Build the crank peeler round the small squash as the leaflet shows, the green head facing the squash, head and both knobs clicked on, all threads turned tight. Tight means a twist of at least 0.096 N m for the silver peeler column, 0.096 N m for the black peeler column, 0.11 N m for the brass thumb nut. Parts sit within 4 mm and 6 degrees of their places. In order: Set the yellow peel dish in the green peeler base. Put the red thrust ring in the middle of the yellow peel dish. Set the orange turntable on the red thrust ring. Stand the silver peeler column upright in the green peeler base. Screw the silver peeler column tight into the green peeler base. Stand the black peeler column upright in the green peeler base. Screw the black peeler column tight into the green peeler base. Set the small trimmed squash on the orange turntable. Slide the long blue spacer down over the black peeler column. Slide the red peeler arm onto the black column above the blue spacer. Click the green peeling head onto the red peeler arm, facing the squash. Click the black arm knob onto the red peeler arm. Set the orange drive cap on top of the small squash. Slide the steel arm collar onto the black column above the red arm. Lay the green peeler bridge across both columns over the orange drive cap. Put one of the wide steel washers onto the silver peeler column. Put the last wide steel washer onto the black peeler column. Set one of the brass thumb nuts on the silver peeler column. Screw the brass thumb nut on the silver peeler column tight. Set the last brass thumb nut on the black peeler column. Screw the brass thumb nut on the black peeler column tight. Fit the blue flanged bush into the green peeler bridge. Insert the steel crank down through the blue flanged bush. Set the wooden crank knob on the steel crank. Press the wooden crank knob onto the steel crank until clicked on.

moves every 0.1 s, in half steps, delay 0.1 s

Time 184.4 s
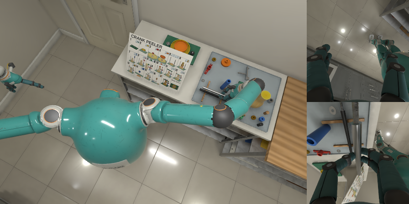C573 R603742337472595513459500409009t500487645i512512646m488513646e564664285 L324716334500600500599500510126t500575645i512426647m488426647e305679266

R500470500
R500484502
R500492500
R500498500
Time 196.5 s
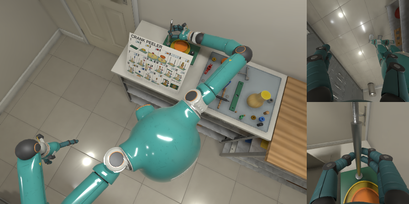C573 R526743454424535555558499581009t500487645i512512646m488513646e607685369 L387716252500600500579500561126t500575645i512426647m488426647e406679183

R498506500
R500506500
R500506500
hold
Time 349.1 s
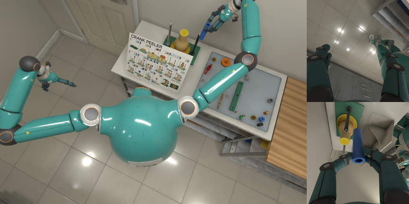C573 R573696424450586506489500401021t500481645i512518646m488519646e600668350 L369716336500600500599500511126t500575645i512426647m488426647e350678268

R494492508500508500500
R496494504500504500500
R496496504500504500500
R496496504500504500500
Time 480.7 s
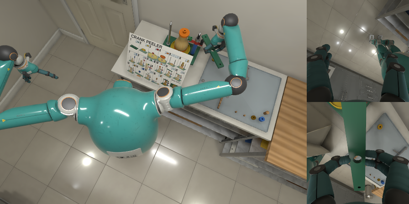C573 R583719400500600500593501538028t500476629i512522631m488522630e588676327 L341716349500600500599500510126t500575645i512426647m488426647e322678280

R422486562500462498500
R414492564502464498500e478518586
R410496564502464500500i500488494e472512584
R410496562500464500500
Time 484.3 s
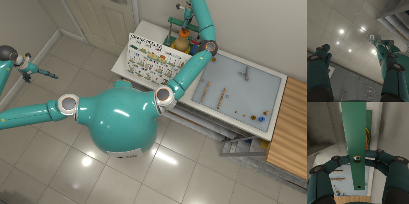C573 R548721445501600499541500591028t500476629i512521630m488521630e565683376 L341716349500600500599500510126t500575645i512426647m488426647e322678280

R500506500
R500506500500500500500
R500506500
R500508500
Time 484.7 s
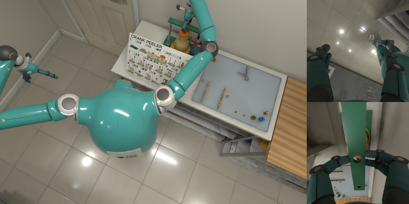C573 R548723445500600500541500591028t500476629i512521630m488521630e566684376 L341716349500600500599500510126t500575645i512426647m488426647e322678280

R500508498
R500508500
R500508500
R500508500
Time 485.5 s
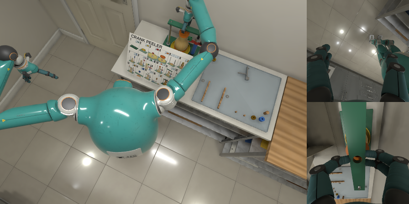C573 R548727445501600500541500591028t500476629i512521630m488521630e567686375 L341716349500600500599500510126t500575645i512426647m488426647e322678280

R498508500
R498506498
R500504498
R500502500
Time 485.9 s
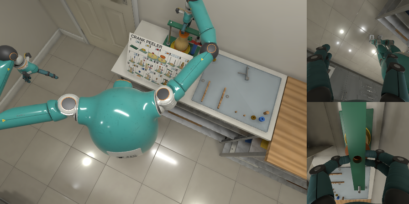C573 R548729445501600500541500591028t500476629i512521630m488521630e567687375 L341716349500600500599500510126t500575645i512426647m488426647e322678280

R500502500
R500502500
R500504500
hold
R500498500
hold
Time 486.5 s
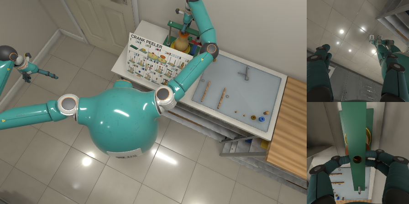C573 R548729445500600500541500591028t500476629i512521630m488521630e567687375 L341716349500600500599500510126t500575645i512426647m488426647e322678280

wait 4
R500500500t500510496i500492496m500492496
Rt500503499i500497499m500497499
Rt500499500i500501500m500501500
Rt500498500i500502500m500502500
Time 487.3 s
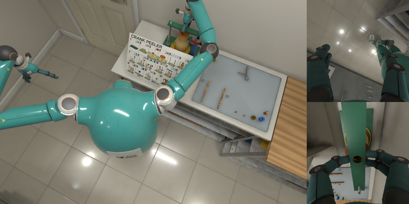C573 R548729445501600500541500591030t500475630i512522631m488522631e567687375 L341716349500600500599500510126t500575645i512426647m488426647e322678280

Rt500497500i500503500m500503500
Rt500496500i500505500m500505500
Rt500492501i500507500m500507500
Rt500495500
Rt500498500i500503500m500503500
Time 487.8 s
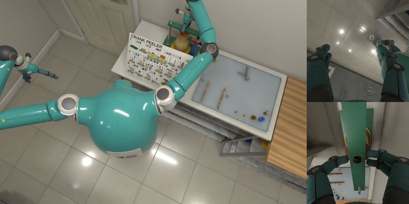C573 R548729445501600500541500591040t500470630i512527631m488527631e567687375 L341716349500600500599500510126t500575645i512426647m488426647e322678280

hold
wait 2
R500494500
R502472498
R502448496500502500500
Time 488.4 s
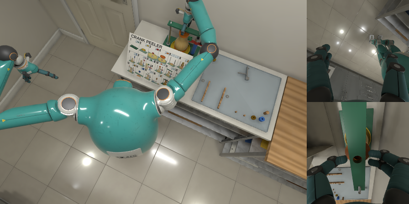C573 R548729445501600500541500591045t500468630i512530631m488530631e567687375 L341716349500600500599500510126t500575645i512426647m488426647e322678280

R510438488500512500500
R518438478500522500500
R528448468500530500500
R534464458500536500500e526472462
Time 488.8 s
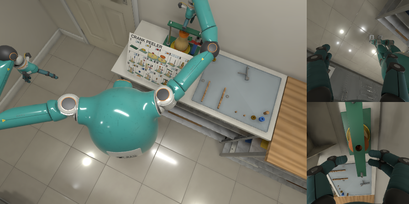C573 R550716443500600500549500587045t500468630i512530631m488530631e567682374 L341716349500600500599500510126t500575645i512426647m488426647e322678280

R544484446498538500500e540478442
R552498438498538500500
R544512448498538500500
R532512462500538502500
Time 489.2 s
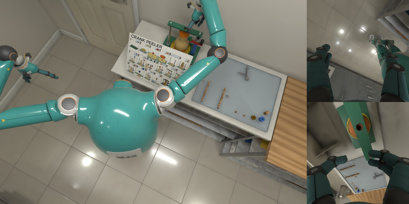C573 R559712431501600499571500570045t500468630i512530631m488530631e575678363 L341716349500600499599500510126t500575645i512426647m488426647e322678281

R526516468500538502500
R526518468500538500500
R526520468500538500500
R528522466498538500500
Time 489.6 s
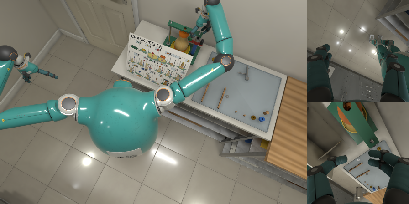C573 R566715424500600500588500547045t500468630i512530631m488530631e581679354 L341716349500600500599500510126t500575645i512426647m488426647e322679280

R530524464498538500500
R532526462500538500500
R534530460500538500500
R534530460500538500500
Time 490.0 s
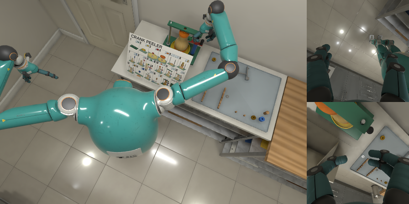C573 R572720416500600500598500519045t500468630i512530631m488530631e585679344 L341716349500600500599500510126t500575645i512426647m488426647e322679280

R534532458500538500500
R534532458500538500500
R534532458500538502500
R534532460500538502500
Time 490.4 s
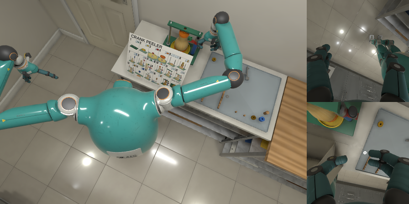C573 R580727407500600500600500490045t500468630i512530631m488530631e588678333 L341716349500600500599500510126t500575645i512426647m488426647e322679280

R536532458500538500500
R534532458498538500500
R534532458500538500500
R536534458500538500500
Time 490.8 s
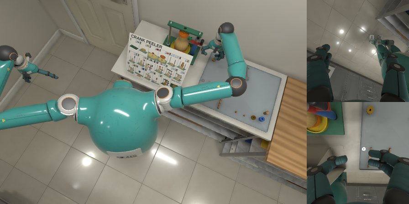C573 R587734397499600500593500462045t500468630i512530631m488530631e589677323 L341716349500600500599500510126t500575645i512426647m488426647e322679280

R536532460500538500500
R534532460500538500500
R534532458500538500500
R534532458500538500500
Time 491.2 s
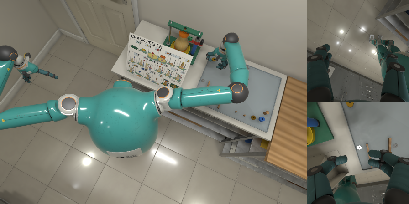C573 R595742388500600500578500437045t500468630i512530631m488530631e588675314 L341716349500600500599500510126t500575645i512426647m488426647e322679280

R536532458500538500500
R536532458500538500500
R536532458500538500500e496500476
R534532460500538500500
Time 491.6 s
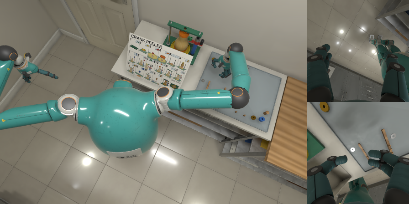C573 R603749379500600500556501417045t500468630i512530631m488530631e587672308 L341716349500600500599500510126t500575645i512426647m488426647e322679280

R534532460500538500500
R534532458498536500500
R534532458498536500500
R536532458500538500500
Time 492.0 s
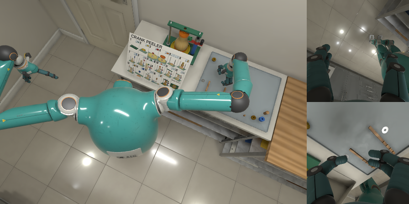C573 R610756370499600500531500405045t500468630i512530631m488530631e586672304 L341716349500600500599500510126t500575645i512426647m488426647e322679280

R536532458500540500500
R536532458500538500500
R534532460500538500500
R532530460500536500500e502506494
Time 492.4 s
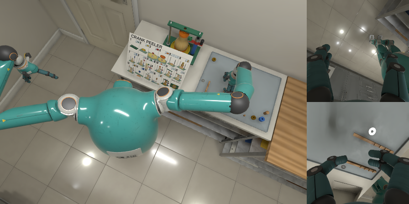C573 R618763360499600500502500400045t500468630i512530631m488530631e585671302 L341716349500600500599500510126t500575645i512426647m488426647e322679280

R530528466500532498500e504506494
R526522472500526498500
R518516478498520500500
R510512486498514500500
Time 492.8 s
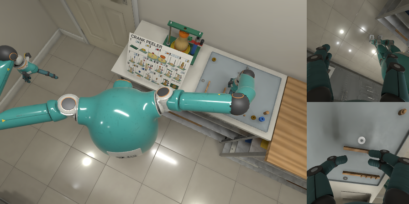C573 R625769352500600501476501403045t500468630i512530631m488530631e586672302 L341716349500600500599500510126t500575645i512426647m488426647e322678280

R506506492500508500500
R504504494
R504502496500502500500
R504504498500504500500
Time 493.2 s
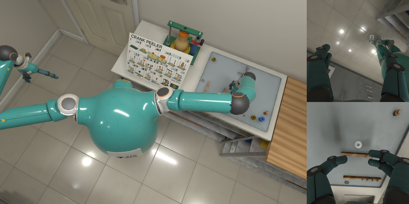C573 R627771350500600500471500404045t500468630i512530631m488530631e586672302 L341716349500600500599500510126t500575645i512426647m488426647e322678280

R504504496500504500500
R504502496500504500500
R504502496500504500500
R502504496
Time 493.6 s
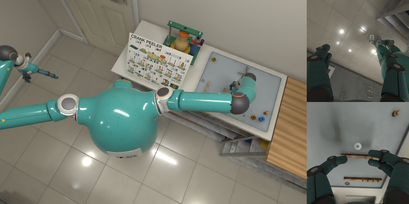C573 R627771350500600500468500405045t500468630i512530631m488530631e586672302 L341716349500600500599500510126t500575645i512426647m488426647e322678280

R502502498500502500500
R500500498
hold
R500500500
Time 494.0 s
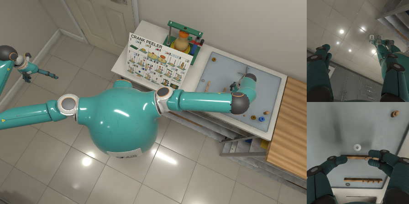C573 R628772349500600500466500406045t500468630i512530631m488530631e586672302 L341716349500600500599500510126t500575645i512426647m488426647e322678280

hold
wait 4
R498520502t500503500i500495500m500495500
R498540504
R500548504i500499500m500499500
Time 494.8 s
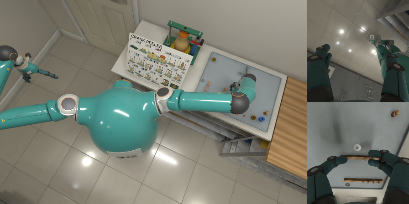C573 R628773349500600500466500406044t500469630i512530631m488530631e586673303 L341716349500600500599500510126t500575645i512426647m488426647e322678280

R500544502t500506498i500498499m500498499
R500534500t500502500i500499500m500499500
R500524500t500502499i500497499m500497499
R500512500t500504498i500494498m500494498
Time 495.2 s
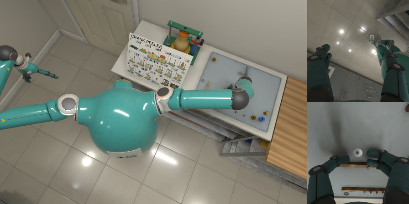C573 R627783350500600500467500406035t500474629i512526630m488526630e588676308 L341716349500600500599500510126t500575645i512426647m488426647e322678280

R500504500t500500501i500500501m500500501
Rt500499501i500501501m500501501
Ri500503501
hold
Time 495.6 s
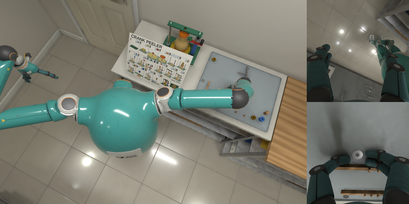C573 R627784350500600501466500406032t500475629i512524630m488524630e588676309 L341716349500600500599500510126t500575645i512426647m488426647e322678280

R500502500m500501500
R500504500
R500504500
R500504500
Ri500500501
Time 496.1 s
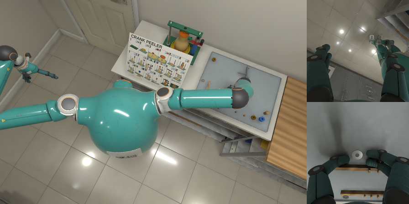C573 R627785349500600500466500406035t500474629i512525630m488525630e589676310 L341716349500600500599500510126t500575645i512426647m488426647e322678280

hold
Rm500501501
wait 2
Rt500505500i500496501m500496501
hold
R500504502500500500500i500496500m500495500
R500504502t500503500i500495500m500495500
Rm500495500
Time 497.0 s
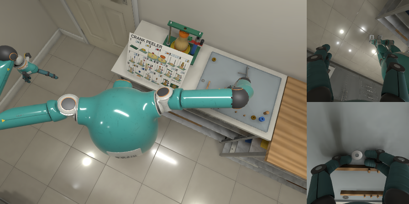C573 R627785349500600500466500406026t500478629i512522630m488521630e589676310 L341716349500600500599500510126t500575645i512426647m488426647e322678280

Rt500502500i500496500m500495500
R500504500t500503501i500496501m500496501
Ri500496501m500496501
Rt500503501i500496501m500496501
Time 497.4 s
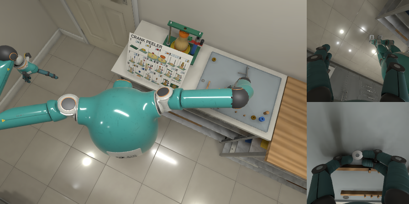C573 R627785350500600500466500406018t500481629i512517630m488515630e589676310 L341716349500600500599500510126t500575645i512426647m488426647e322678280

Rt500504500i500495500m500495500
Rt500499500i500501500m500495500
Rm500495500
Rm500495500
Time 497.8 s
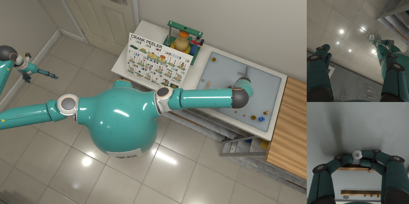C573 R627785350500600500466500406014t500482629i512516630m488509630e589676310 L341716349500600500599500510126t500575645i512426647m488426647e322678280

R500504500m500495500
Rt500502500i500499500m500501500
Rt500504499i500498500m500500499
Rt500505499i500497500m500500499
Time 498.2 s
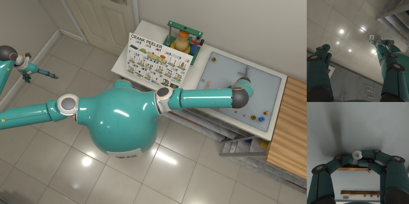C573 R627785350500600500466500406012t500482629i512516630m488506630e589676310 L341716349500600500599500510126t500575645i512426647m488426647e322678280

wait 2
Ri500496499
hold
R500498500
R500492498
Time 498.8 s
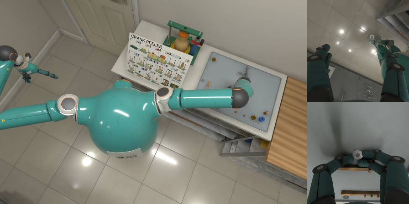C573 R628785350500600500466500406012t500483630i512517631m488506629e589676310 L341716349500600500599500510126t500575645i512426647m488426647e322678280

R500484498
R500478498i500494498m500499500
R496466506
R488448518500502500500
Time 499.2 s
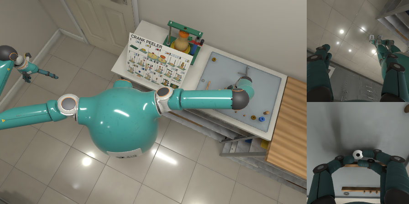C573 R627781349500600500466500406011t500483630i512517632m488506629e588675308 L341716349500600500599500510126t500575645i512426647m488426647e322678280

R476436538
R466430556500504500500
R458430566500506500500
R456430570498506502500e498496502
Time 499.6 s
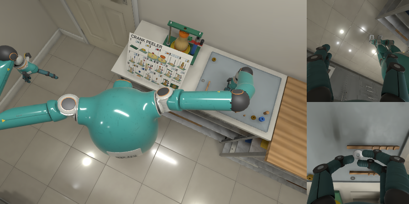C573 R622767359500600501464501407011t500483630i512517632m488505629e586671305 L341716349500600500599500510126t500575645i512426647m488426647e322678280

R456430570498506502500
R456430570500506500500
R456430570500506500500
R456430570500504502500
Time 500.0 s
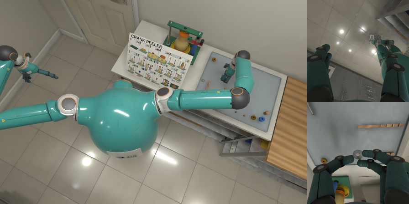C573 R612751374501600500459500409011t500483630i512517632m488505629e586670307 L341716349500600500599500510126t500575645i512426647m488426647e322678280

R458430570500504502500
R458430570500506500500
R456430570500506500500i500494496
R456430570500506500500
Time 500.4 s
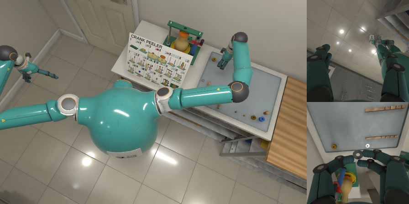C573 R601734392500600500455500411011t500483630i512517632m488505629e588673318 L341716349500600500599500510126t500575645i512426647m488426647e322678280

R454432570500506500500
R450438572500506500500
R444446572500506500500
R438452572500506500500
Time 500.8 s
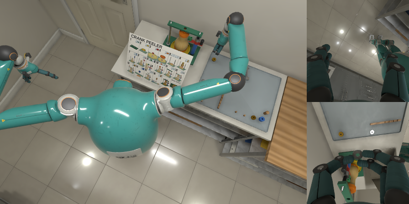C573 R592721405500600500451500413011t500483630i512517631m488505629e588677330 L341716349500600500599500510126t500575645i512426647m488426647e322678280

R432460572500506500500e478518590
R426470572500506500500e470506590
R422480568500506500500e464504584
R416492566500506500500
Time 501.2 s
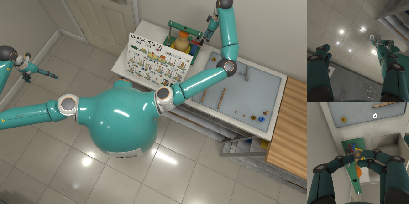C573 R577713421500600500447500415011t500483630i512517631m488505629e584681349 L341716349500600499599500510126t500575645i512426647m488426647e322678280

R412496564500506500500
R412510562500506500500e454496568
R410512562500506500500e450492562
R412512558500506500500e448490554
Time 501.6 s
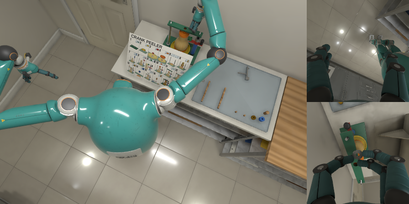C573 R557714435500600500443500418011t500483630i512517631m488505629e574682366 L341716349500600499599500510126t500575645i512426647m488426647e322678280

R410512558502506500500e442492556
R410516558502506500500
R414516556500504500500
R418514552500504500500
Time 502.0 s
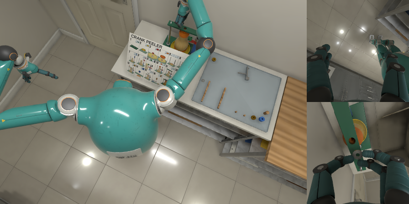C573 R538717448500600500440500420011t500483630i512517631m488505629e561681378 L341716349500600500599500510126t500575645i512426647m488426647e322678280

R428512544502504500500
R444510536502504500500
R460508526
R474504518
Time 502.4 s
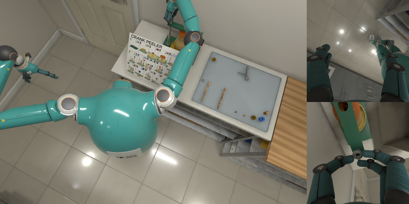C573 R523719457500600500437500422011t500483630i512517631m488505629e546681388 L341716349500600500599500510126t500575645i512426647m488426647e322678280

R486502510500502500500
R490502506
R494502504
R498500502
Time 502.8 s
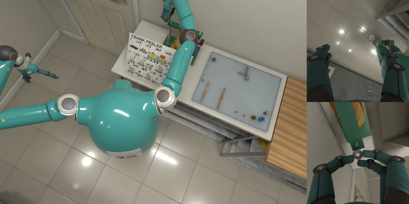C573 R520720459500600500437500423011t500483630i512517631m488505629e541682390 L341716349500600500599500510126t500575645i512426647m488426647e322678280

R500500502
hold
R500500500
hold
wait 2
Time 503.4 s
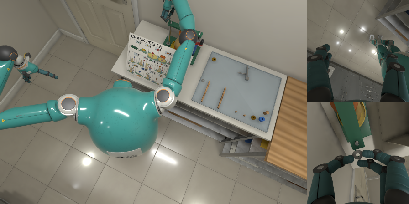C573 R520720459500600500437500423011t500483630i512517631m488505629e540682391 L341716349500600500599500510126t500575645i512426647m488426647e322678280

R510502490
R520504482
R522506484
R514506490
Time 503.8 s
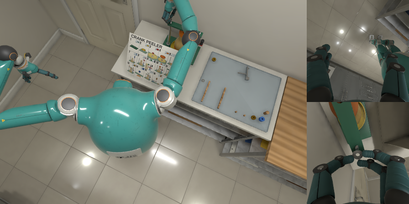C573 R522720457500600500437500423011t500483630i512517631m488505629e544682389 L341716349500600500599500510126t500575645i512426647m488426647e322678280

R506504494
R502502498
hold
hold
hold
